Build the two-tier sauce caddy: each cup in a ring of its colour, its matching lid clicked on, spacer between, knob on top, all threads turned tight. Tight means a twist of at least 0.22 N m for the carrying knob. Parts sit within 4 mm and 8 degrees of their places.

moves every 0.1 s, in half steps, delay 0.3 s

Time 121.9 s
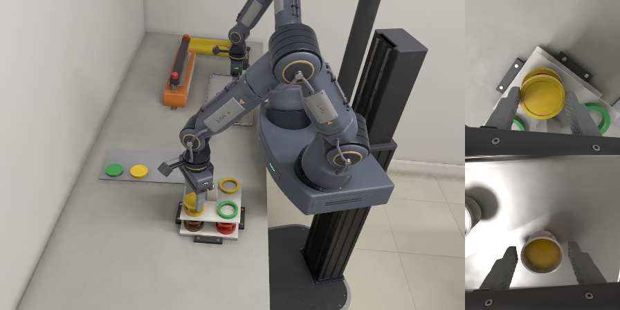C540 R523733631500600500502500600062e555605618 L493712446499600500452500588054e539592431

hold
hold
R504486499 L502496498
R503466496e521480483 L502494498
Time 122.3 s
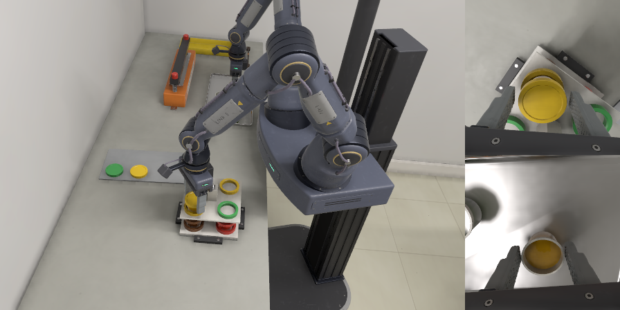C540 R523733631500600500502500600048e555604617 L493714446500600500452500588066e538593431

R498446479e520464467 L502492498
R492436454e505446448 L502490498
R487442425 L502488498
R483464403 L502488498
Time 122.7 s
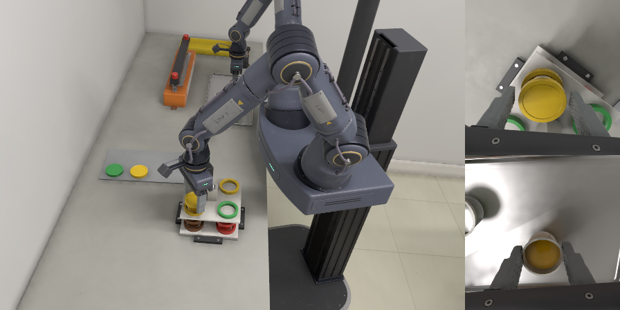C540 R523730631500600500502500600046e557602616 L493713446500600500452500588066e539592431

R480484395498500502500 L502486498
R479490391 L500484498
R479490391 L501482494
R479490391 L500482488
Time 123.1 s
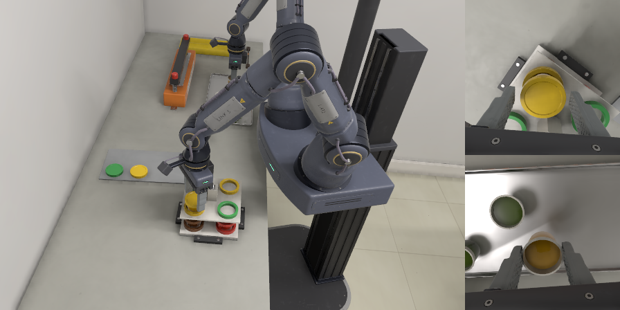C540 R520719617500600501502499600046e555592604 L493711446500600500452500588066e540591431

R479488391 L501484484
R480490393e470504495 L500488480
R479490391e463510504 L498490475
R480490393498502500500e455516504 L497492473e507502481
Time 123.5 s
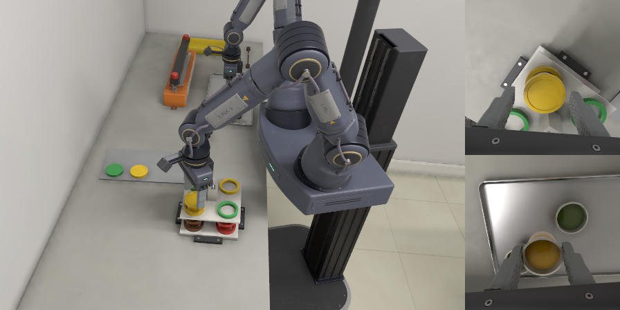C540 R515717594500600500501500600046e549588597 L493707444500600500452500588066e543590430

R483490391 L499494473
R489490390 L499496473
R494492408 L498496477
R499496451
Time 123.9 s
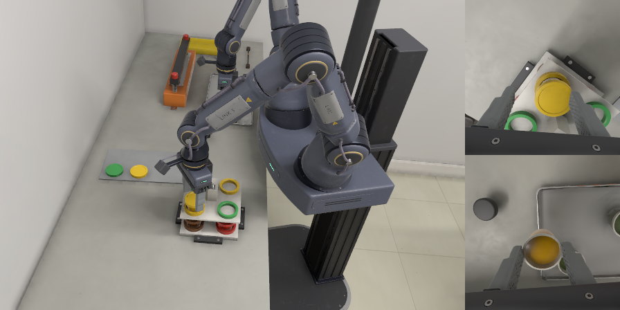C540 R510715571500600500502500600045e541589597 L492705440500600500452500588066e545590428

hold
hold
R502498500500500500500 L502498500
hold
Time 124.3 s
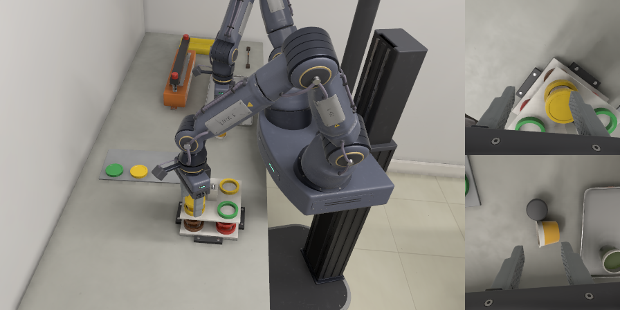C540 R508714553500600500502500600045e530592595 L491705435500600500452500588066e546590425

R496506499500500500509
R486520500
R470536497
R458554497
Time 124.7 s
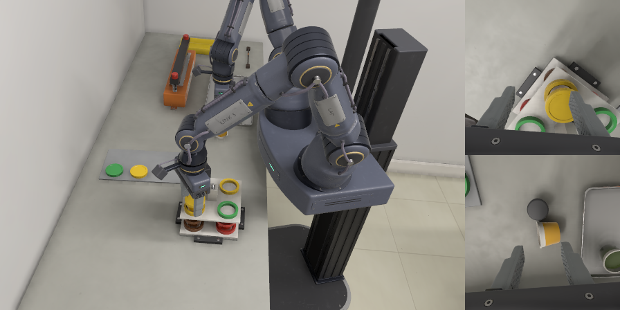C540 R508713553500600500502500600045e530592595 L491705435500600500452500588066e546590425

R462562497
R476564498
R492554499e452554508
R500544500e464546508
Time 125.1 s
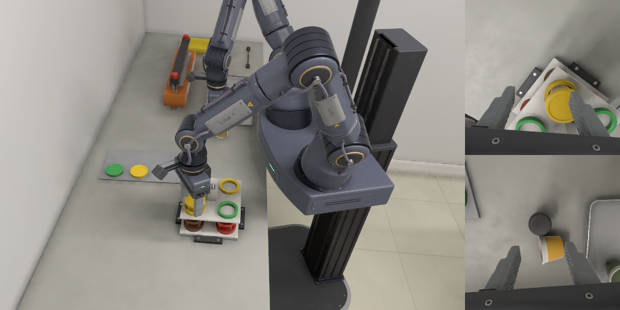C540 R502721553500600500502500600054e519600597 L491705435500600500452500588066e546590425

R502526500
R502510500
hold
hold
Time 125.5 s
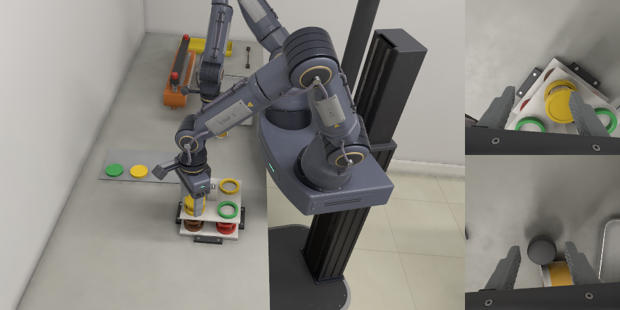C540 R499733552500600500502500600054e508612599 L491705435500600500452500588066e546590426

hold
hold
R502498500
hold
hold
R502500500500500500472
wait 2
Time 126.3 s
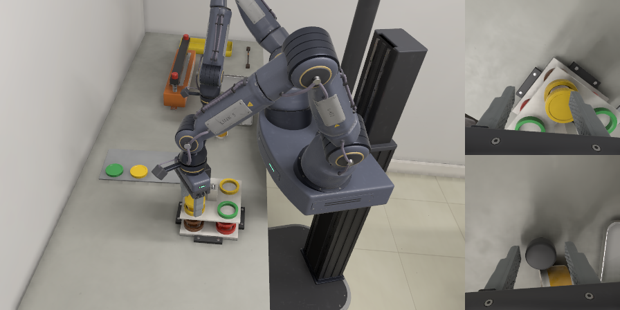C540 R499734553500600500502500600054e507613599 L491705435500600500452500588066e546590425

R502498500
hold
hold
R500498500
R492490501
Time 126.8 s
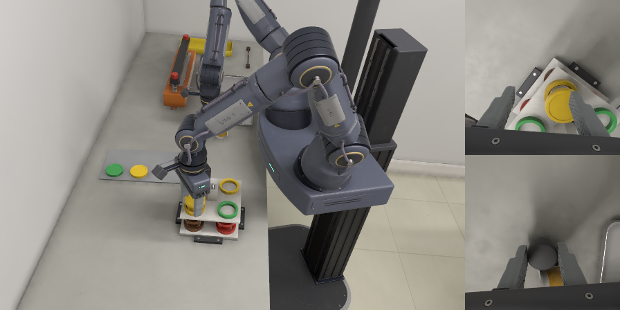C540 R499735553500600500502500600034e507613599 L491705435500600500452500588066e546590425

R480484500
R464488500
R453496500
R461506501
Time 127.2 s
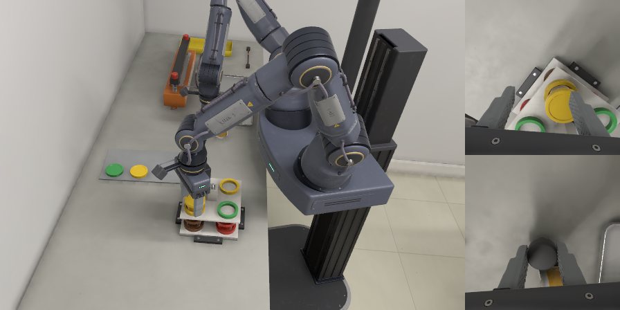C540 R497733553500600500502500600034e508612599 L491705435500600500452500588066e546590425

R480512500
R494510501
hold
hold
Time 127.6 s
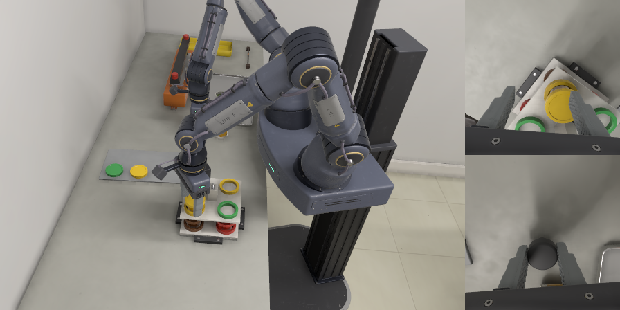C540 R489734553500600500502500600034e507613599 L491705435500600500452500588066e546590425

hold
R502500498500500500534
hold
hold
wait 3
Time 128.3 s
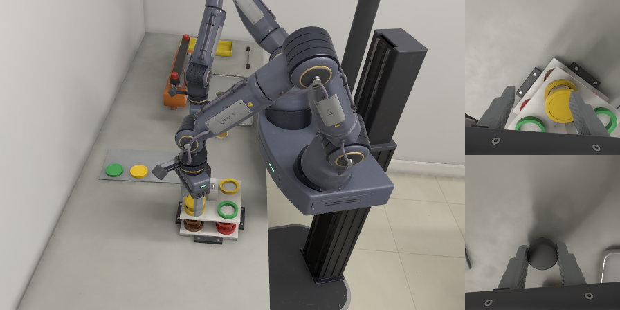C540 R488735553500600500502500600034e506615598 L491705435500600500452500588066e546590425

hold
R502498500
R502488500
R500470500
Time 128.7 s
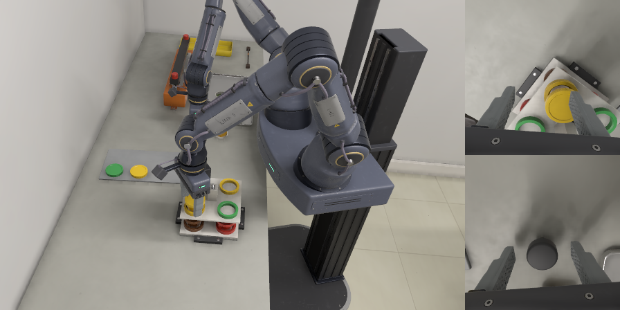C540 R488735553500600500502500600068e506615598 L491705435500600500452500588066e546590425

R500462500500494500500
R502466498500484500500
R504474499500474500500
R506476501500466500500e517490509
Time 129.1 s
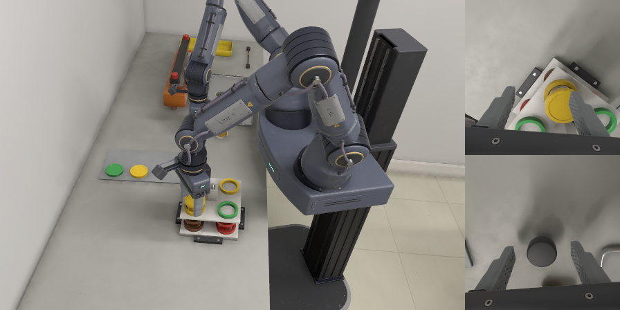C540 R488732553500600500502500600068e507612598 L491705435500600500452500588066e546590425

R508478501500462500500e516492511
R510480500500462500500e515492507
R511482498500462500500e513492504
R512484500500462500500
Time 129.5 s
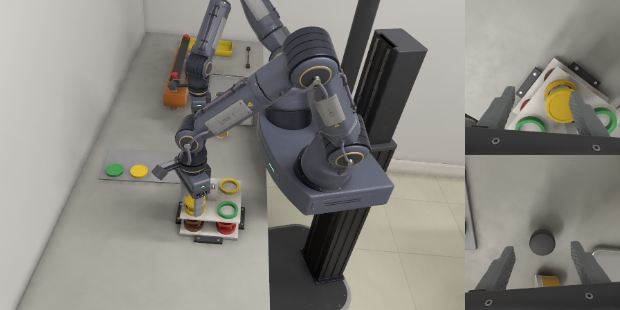C540 R489726553500600500485500599068e512608599 L491705435500600500452500588066e546590425

R516486501500462500500
R518488499500462500500
R520490500500462500500
R522494502500462500500
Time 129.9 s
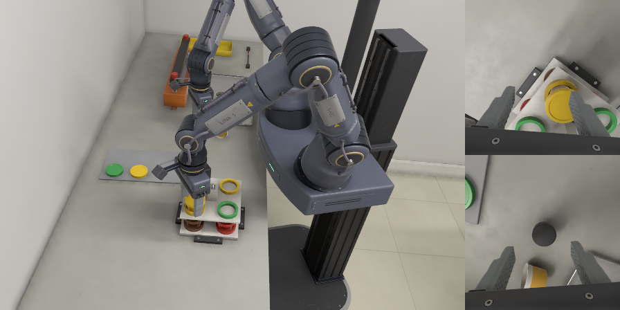C540 R490722553500600500458500591068e515606600 L491705435500600500452500588066e546590425

R524496500500462502500
R527496499500464500500
R526498501500464500500e509500508
R526498501500462500500e508502510
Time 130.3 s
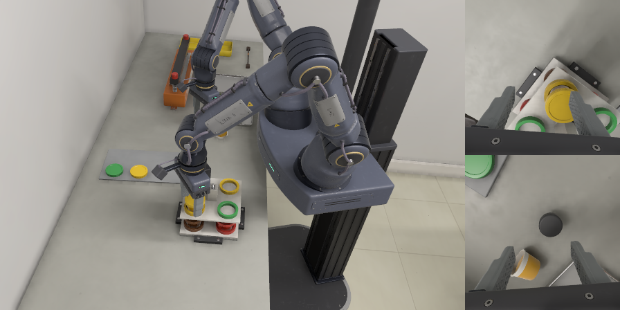C540 R494720553500600500434500575068e518604601 L491705435500600500452500588066e546590425

R528500501500462500500
R528500501500462500500
R529498499500462500500
R529498499500462500500
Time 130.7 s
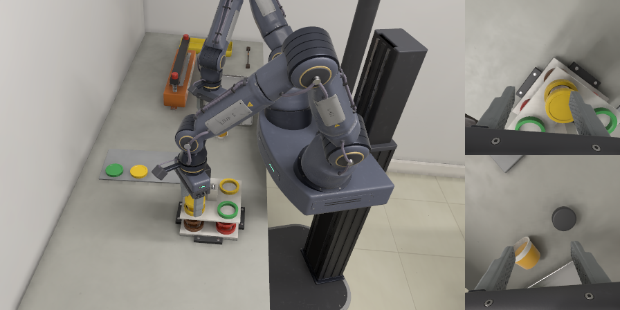C540 R500720553500600500416500554068e520604602 L491705435500600500452500588066e546590425

R529498499500464500500
R526500501500464500500
R524500500500468500500
R518498501500474500500
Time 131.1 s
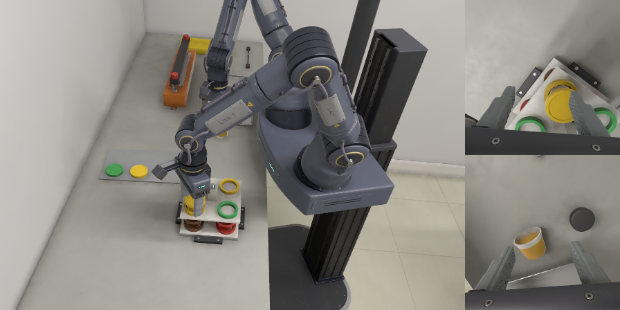C540 R505720553500600500404500528068e522603602 L491705435500600500452500588066e546590425

R512498500500484500500
hold
hold
hold
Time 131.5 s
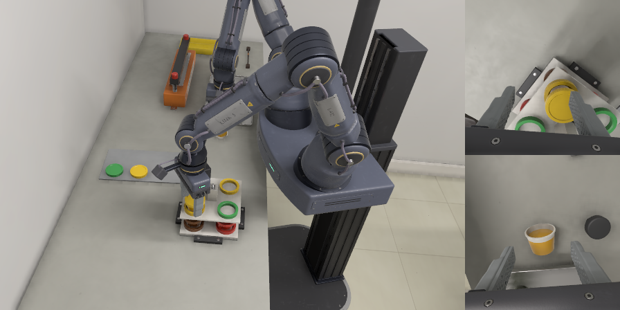C540 R510720553500600500400500505068e523602602 L491705435500600500452500588066e546590425

R503516496500500502500e478524510
R503534494
R503542496
R500540500
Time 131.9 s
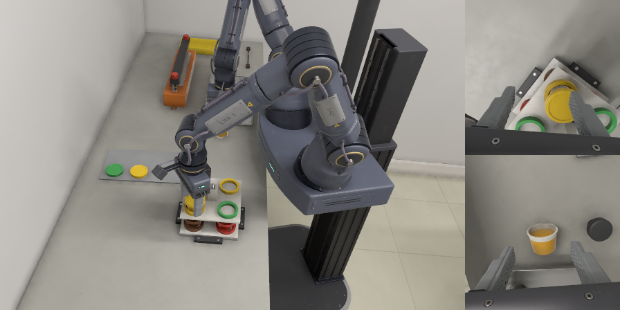C540 R510720553500600500400500502068e523602602 L491705435500600500452500588066e546590425

R502540500
R502538500
R502536500
R502530500
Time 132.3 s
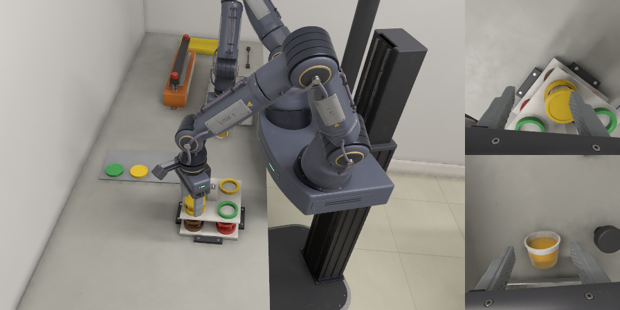C540 R510729553500600500400500502068e514612605 L491705435500600500452500588066e545590426

R502518498
hold
R502500500
hold
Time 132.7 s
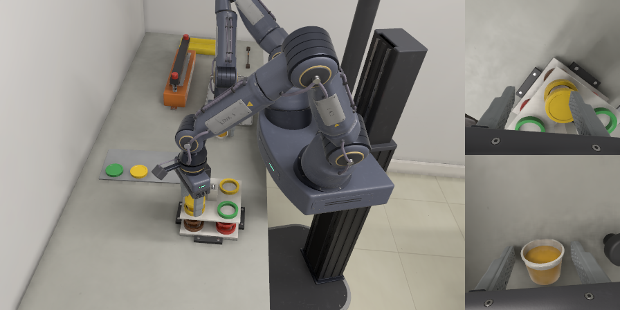C540 R511737553500600500400500502068e508621607 L491705435500600500452500588066e546590425

R502498500500500500497
hold
hold
hold
R502500498500500500496
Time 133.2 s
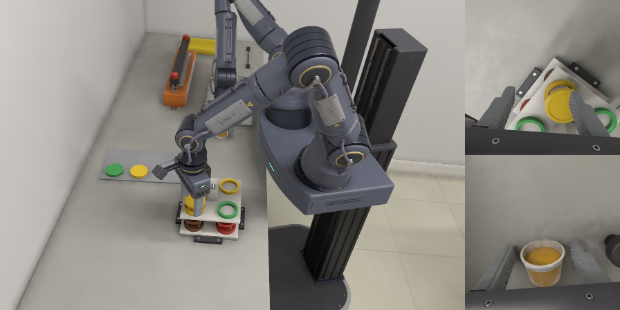C540 R511737553500600500400500502068e508622607 L491705435500600500452500588066e546590425

R502500500500500500497
hold
R502498500500500500497
hold
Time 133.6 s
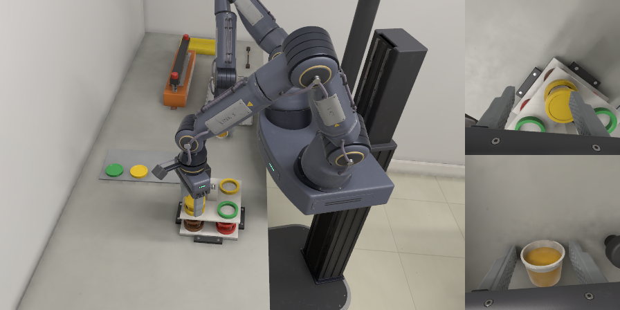C540 R511737552500600500400500502062e508622607 L491705435500600500452500588066e546590425

R502498498500500500497
hold
R502500500502500500497
hold
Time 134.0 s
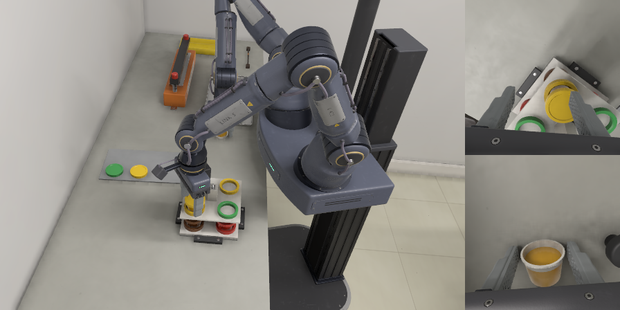C540 R511737553500600500400500502056e508622607 L491705435500600500452500588066e546590425

R500500500500500500497
hold
R502498500500500502497
hold
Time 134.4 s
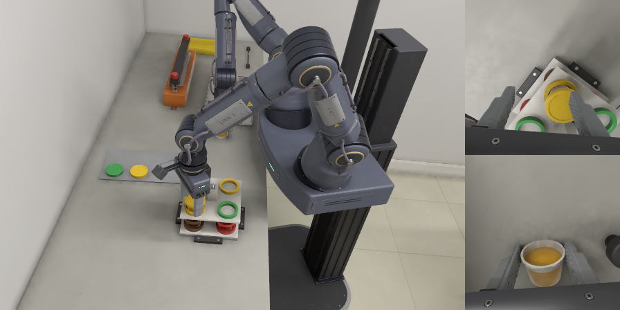C540 R511737553500600500400500502050e507622607 L491705435500600500452500588066e546590425

R502498498500500500497
hold
hold
hold
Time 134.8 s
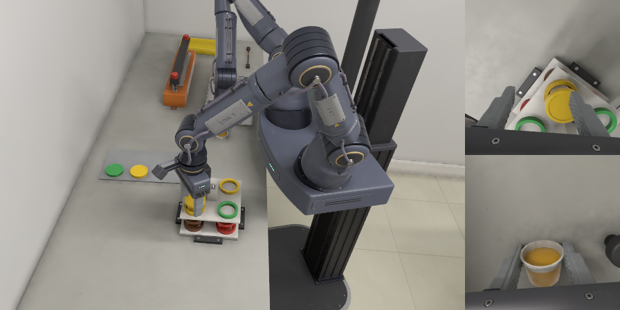C540 R511737553499600500400499502047e508622607 L491705435500600500452500588066e546590425

hold
L502500500500500500503
hold
R502488500
R502468500 L502498498
R502438498500496500500e547428486
R502410498500494500500e579396477
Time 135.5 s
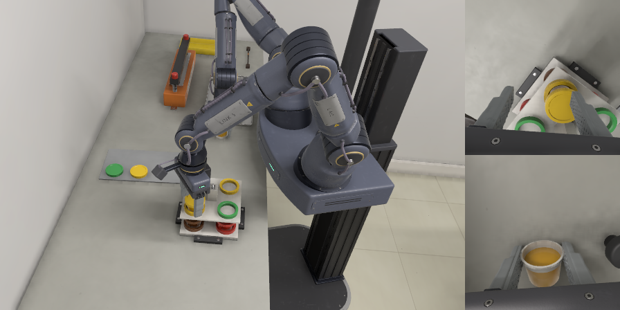C540 R510737552500600500400500502046e507622607 L491705435500600500452500588069e545590426

R502392500500492500500e608380466
R502388500500492500500e627384458
R501392492496492499500
R496404479488492498500
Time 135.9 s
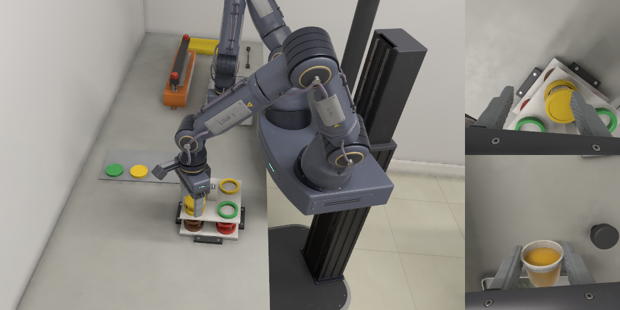C540 R510722553500600500400500499046e518607604 L491705435500600500452500588069e546590425

R490414464480492497500
R485436449471492493500
R479456435463494491500 L502496500
R476476431461494491500 L502488502
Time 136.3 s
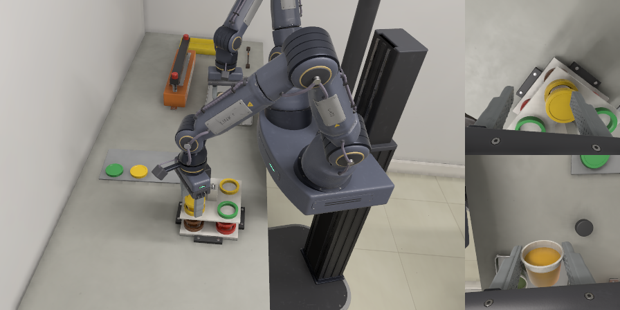C540 R510700550500600495400500493046e545586592 L491705435500600500452500588069e546590426

R477488433461496491500e441556581 L501478504500502500500
R480492431461496493500e435566580 L501464508500506500500
R480492431461496493500 L499456516500508500500
R480490431463496493500 L499452528500508500500
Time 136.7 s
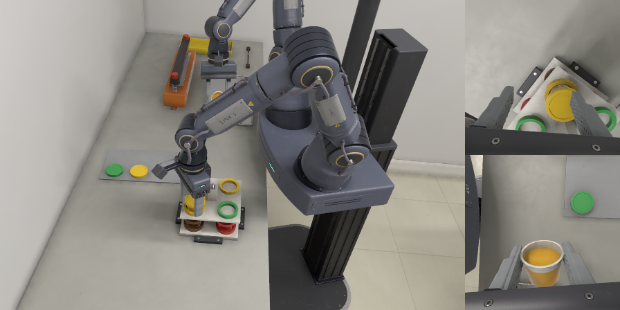C540 R505692536507595471401504488046e548585592 L491703435500600500452500588069e546590425

R477490433463496493500 L497452538500508500500
R477490433463496493500 L496458548500508500500
R479490435463498493500 L495468552500508500500
R479488433460498495500 L496474556500508500500
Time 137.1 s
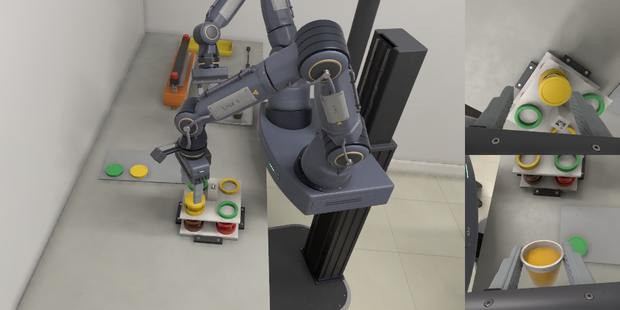C540 R500691522513583446402505484046e534599606 L491694440500600500457500590069e550587427

R477488433460498495500 L495476560500508500500
R479488435462498495500 L493476560500506500500
R479486437462498495500 L494478558500506500500
R479486437462498495500 L496478558500508500500
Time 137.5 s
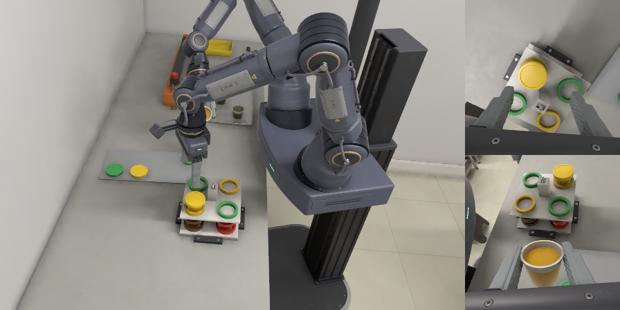C540 R495689508518564425402505480046e520617614 L489687451500600500462500593069e551585430

R479486435462498495500 L495478560502508500500
R478486439464500496500 L496480558502508500500
R481488444466500496500 L494478558500506500500
R486490455472500495500 L496478558500506500500
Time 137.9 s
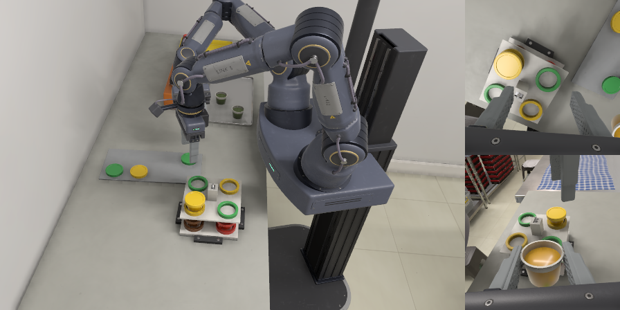C540 R490686494522539411403503477046e508640616 L488683464500600499467501595069e549585435

R491492470480500497500 L494478558500508500500
R497496485 L495480550
L499484542500506500500
L499488528
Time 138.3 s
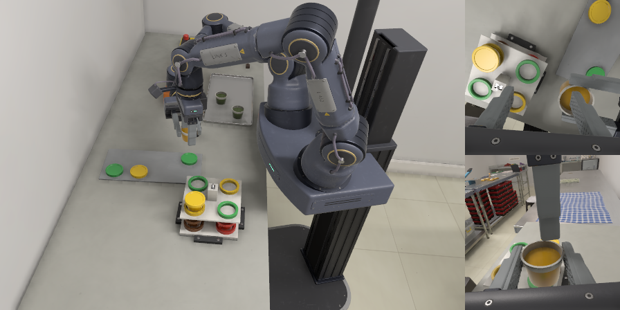C540 R486684483524518404403501476046e501662612 L486678477500600500472500596069e547585440

R502498500 L499492516
L501498506
hold
hold
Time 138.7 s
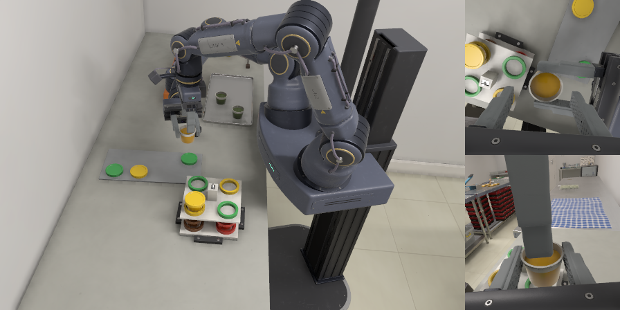C540 R486684482524516404403500476046e500666611 L485675485500600499475501597069e545585444

hold
L502510498502502498500
L502522500503502494500
L502532500503500492500
L502534500503500494500
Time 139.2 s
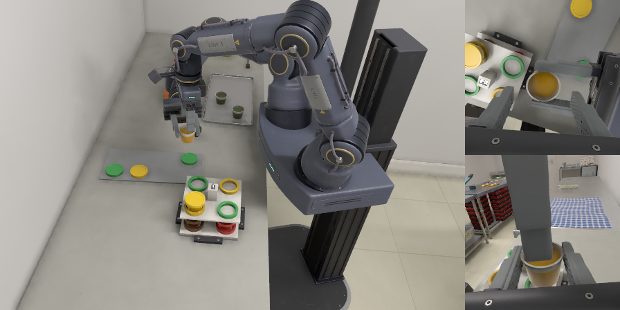C540 R485684482523516404403500476046e500665611 L485675485500600500475501597069e544585445

L502532498
L504524499
L504514499
hold
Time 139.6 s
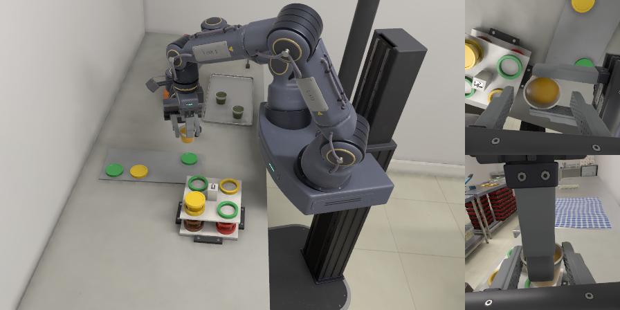C540 R485684482523516404403500476046e500665611 L485682486505600502476499597069e540588445

hold
hold
L502498498500500500476
hold
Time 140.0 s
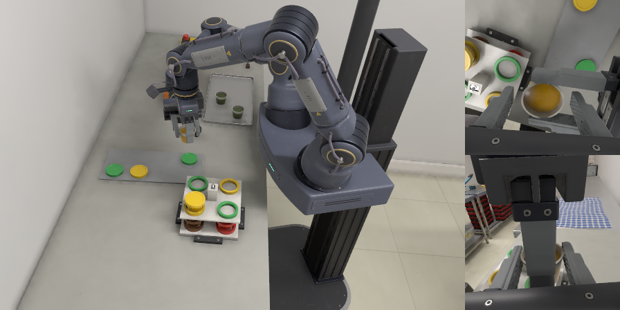C540 R485684482523516404403500476046e500665611 L485685486505600502476499597069e539589445

hold
hold
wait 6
L502498498
hold
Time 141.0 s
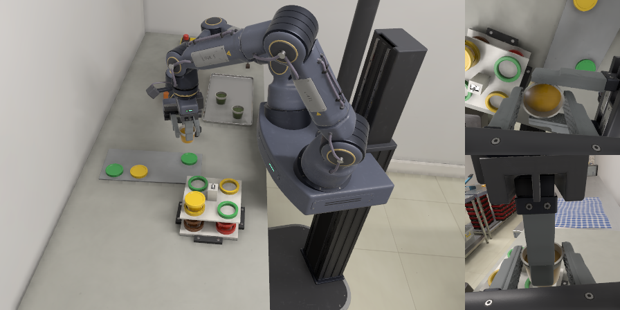C540 R485684482523516404403500476046e500665611 L485685486505600502476499597048e539589445

hold
R502500498500500500521
hold
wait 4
R500498510
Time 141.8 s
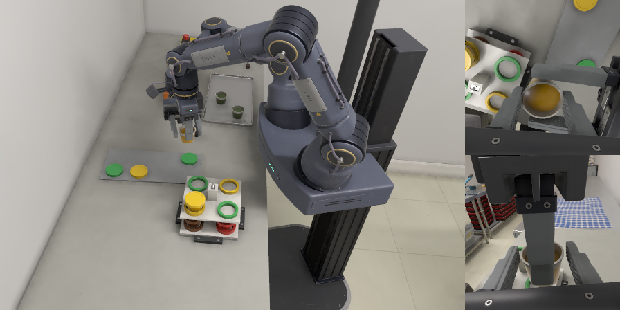C540 R485684482524516404403500476064e500666611 L485685486505600502476499597047e539589445

R495498530
R492498545502500498500 L513498494
R493500550511502494500 L529498485
R496502544518504489500 L552500471500500502500
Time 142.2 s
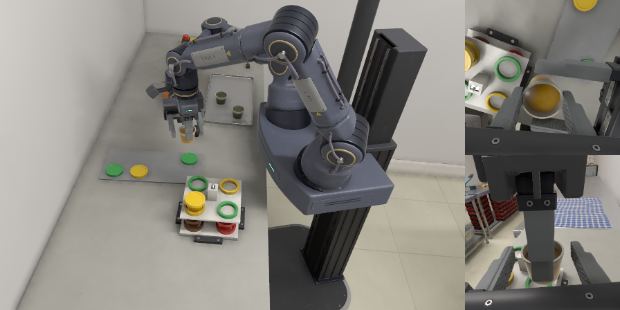C540 R485684484524516404403500476068e501666611 L485685486505600502476499597047e539589445

R500502535523504486500 L575500456499500506500
R501502527527506483500 L591500447499500506500
R504504521530508481500 L593498443499500506500
R505506519530510481500 L591508447499500504500
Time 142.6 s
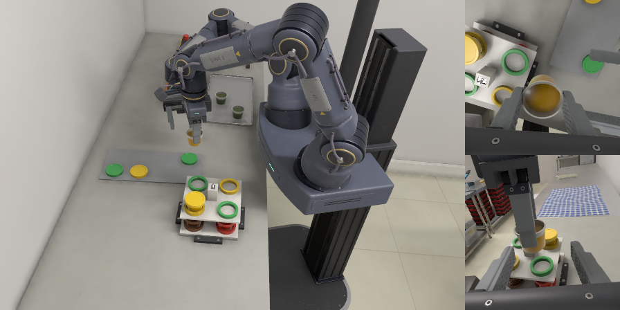C540 R483685494523523405403508479068e506659617 L492685482504600502476499597047e543586443

R505504519530510481500 L583524454499500504500
R504504521532512481500 L561552466
R504504521531512483500 L530580481
R505506519529514483500 L507584495498500500500
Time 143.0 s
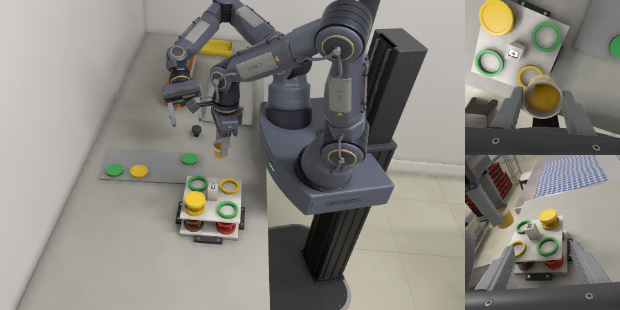C540 R484686499521539411404526488068e508642617 L511687470500600501476499597047e561580435

R504506521531516483500 L502568500
R506502521531516483500 L504540501
R506502521531518485500
R504504521529518487500
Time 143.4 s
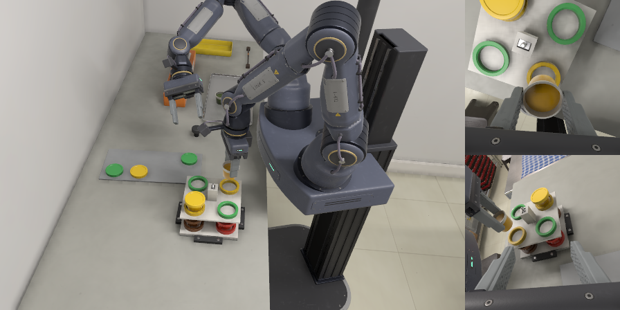C540 R484687503519556419408539505068e511625612 L517702467499600500476500597047e557581436

R504504523529520487500
R504502523531520487500
R504502523530522489500
R504502523528522491500
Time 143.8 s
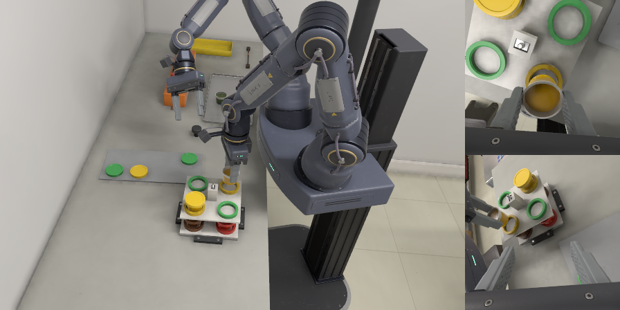C540 R485688508516571431415545527068e516609604 L517706467499600500476500597047e552583438

R504502523528522491500 L502500500
R504502523530524491500
R504502523530526493500
R506502523527526495500
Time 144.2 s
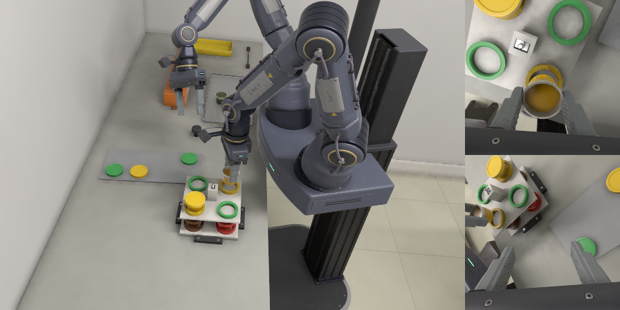C540 R485689513513583446425544550068e521598596 L517706467499600500476500597047e552583438

R506500523527526495500
R504500523527526497500
R504500525527526497500
R506500525527526499500
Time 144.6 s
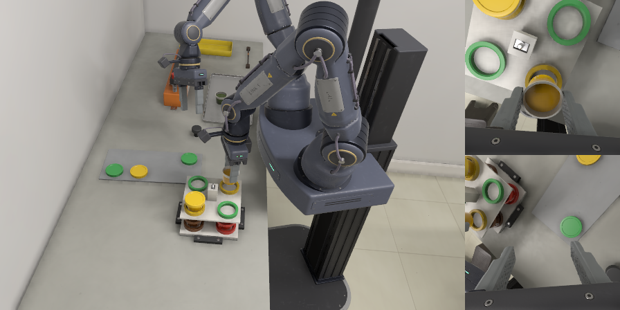C540 R486689518508592462439535571068e525591588 L517706467499600500476500597047e552583438

R504500523526528501500
R504500523526528503500
R504500525526528503500
R504498521522524502500
